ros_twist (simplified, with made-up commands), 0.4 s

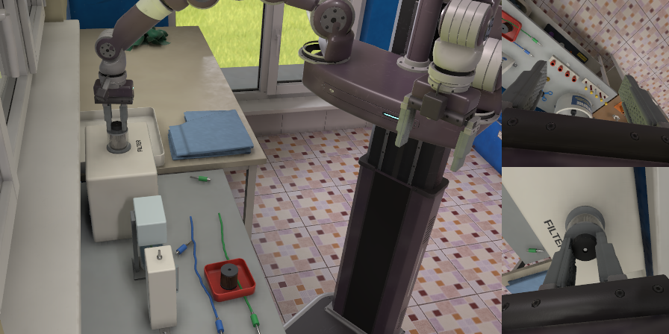R 432 -569 288, 0 -1 -100, 75 -67 0, 29. L 340 235 546, 0 0 -100, 0 100 0, 94. Base. Camera 1147 528 1019, -63 -54 -55, -68 73 6

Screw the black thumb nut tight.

right_twist: {linear: {x: 0.000, y: 0.000, z: 0.000}, angular: {x: 0.00, y: 0.00, z: -0.43}}
right_gripper: {position: 0.000}
left_twist: {linear: {x: 0.000, y: 0.000, z: 0.000}, angular: {x: 0.00, y: 0.00, z: 0.00}}
left_gripper: {position: 0.094}
cmd_vel: {linear: {x: 0.000, y: 0.000}, angular: {z: 0.000}}
